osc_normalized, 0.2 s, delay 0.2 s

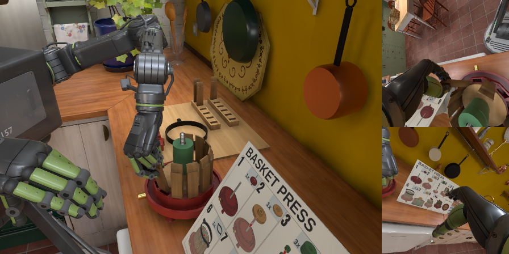R 478 -280 1223, 31 11 -94, 89 32 33, 96, tips 15 -12 123, 21 106 124, 4 106 125, -13 107 122, -28 104 102. L 488 -14 1086, 35 17 -92, 35 89 29, 7, tips 15 -35 124, 24 -57 126, 6 -57 125, -10 -42 56, -22 -42 51. Base. Camera 730 -478 1502, -28 81 -51, 95 32 -1

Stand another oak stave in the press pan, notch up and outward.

[0.000, 0.000, 0.000, 0.000, 0.000, 0.000, -1.00, 0.000, 0.000, 0.000, 0.000, 0.000, 0.000, 0.000, 0.000, 0.000, 0.000, 0.000, 0.000, 0.000, 0.000, 0.000, -0.024, 0.008, 0.000, -0.025, -0.061, -0.028, 1.00, 0.000, 0.000, 0.000, 0.000, 0.000, 0.000, 0.000, 0.000, 0.000, 0.000, 0.000, 0.000, 0.000, 0.000, 0.000, 0.000, 0.000, 0.000]
